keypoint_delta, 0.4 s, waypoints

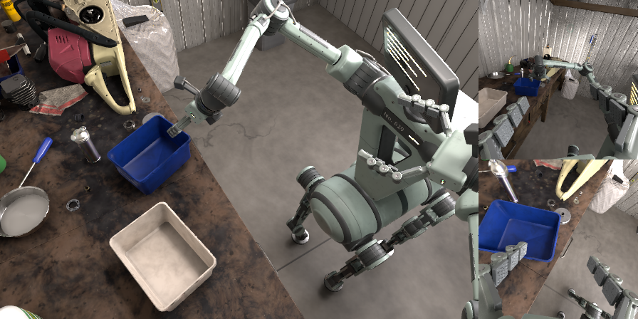R -138 723 632, -44 82 37, 64 0 77, 115. L 260 478 406, -70 18 69, 59 -39 70, 116. Camera 880, 1 82 57, 100 -1 0

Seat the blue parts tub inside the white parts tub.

R468538518534500541466500459 L500500500
